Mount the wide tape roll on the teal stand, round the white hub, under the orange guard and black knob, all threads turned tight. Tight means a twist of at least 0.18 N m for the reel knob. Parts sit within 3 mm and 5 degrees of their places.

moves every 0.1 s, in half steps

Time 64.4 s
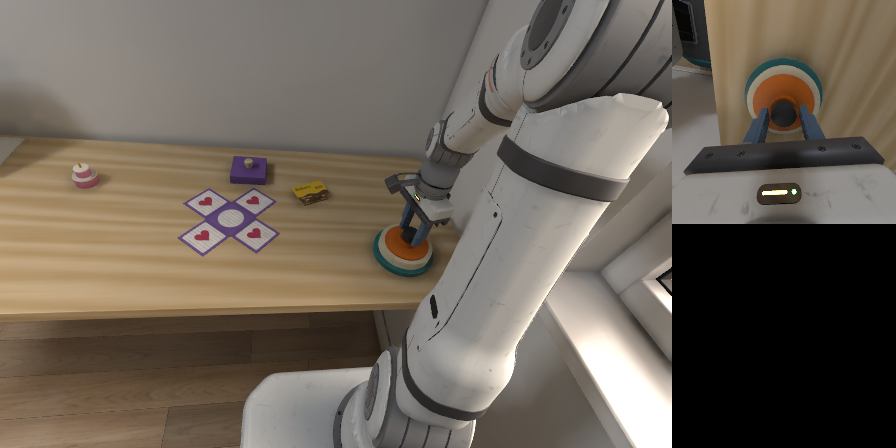C545 R562633376500600500452500588043e549513307

R500498500500386500500
R500500500500392500500
R502500500500430500500
hold
hold
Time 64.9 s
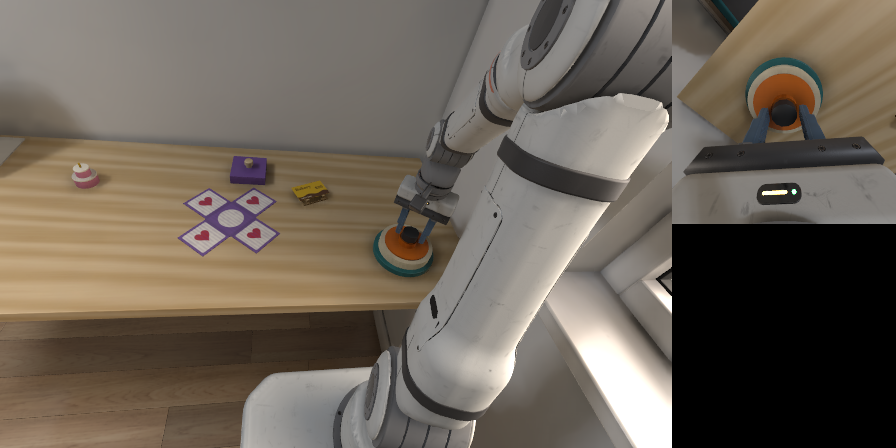C545 R562633376500600500410500544043e549513307

R500500500500500500481
hold
hold
hold
hold
hold
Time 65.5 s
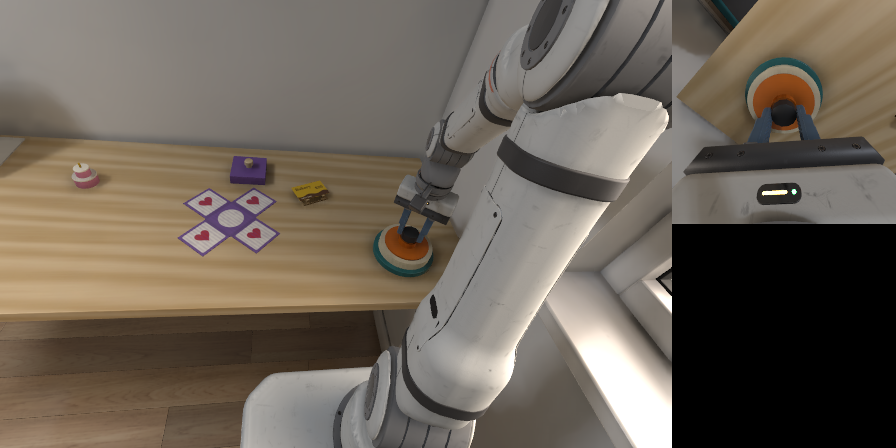C545 R562633376500600500410500544034e549513307

R500500498500508500490
R500500498500546500500
R500500498500588500500
R500500500500610500500
R500500500500614502500
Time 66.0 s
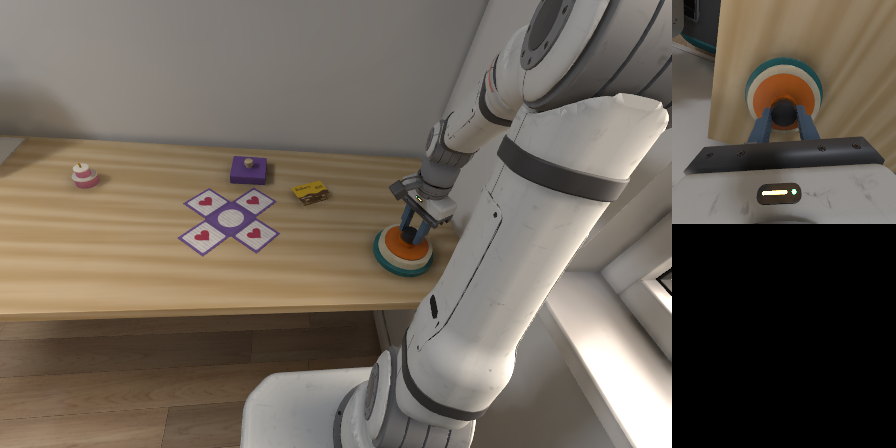C545 R562633376500600500452500588034e549513307

R500500500500614502500
R500500500500614500500
R500500500500614500500
R500500500500614500500
R500500500500616500500
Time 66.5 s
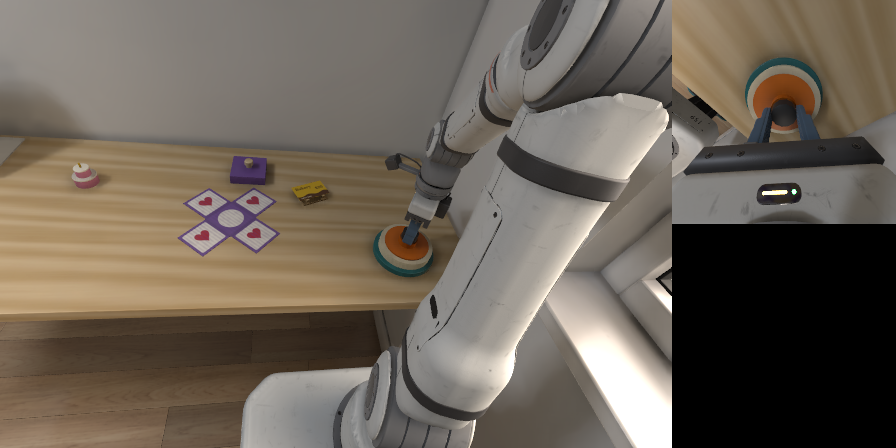C545 R562633376500600500550500586034e549513307

R500500500500616500500
R500500500500614500500
R500500500500614500500
R500500500502614500500
R500500500502614500500
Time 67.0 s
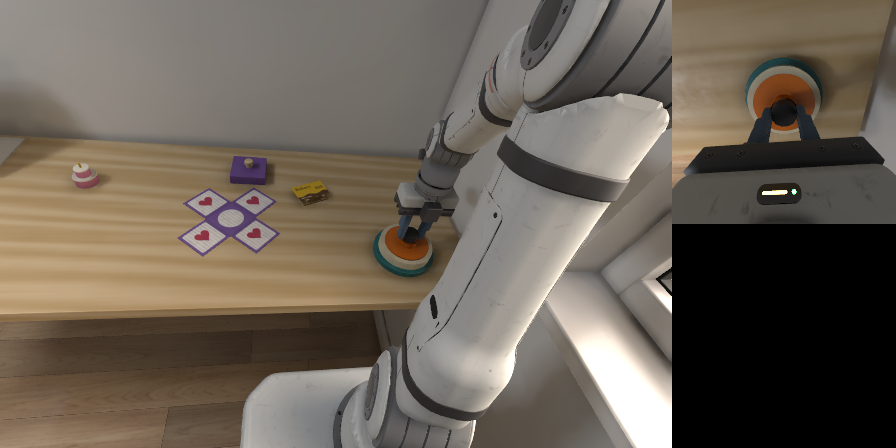C545 R562633376500600500600500501034e549513307

R500500500500614502500
R500500500500614502500
R500500500500614502500
R500500500500616502500
R500500500500616502500
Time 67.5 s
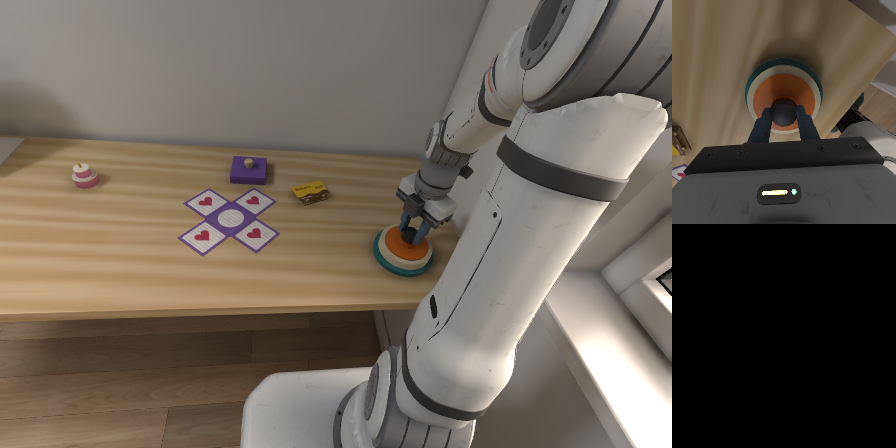C545 R562633376500600500552500415034e549513307

R500500500502614502500
R500500500502614500500
R502500500502614500500
R502500500502614500500
R502500500502614500500
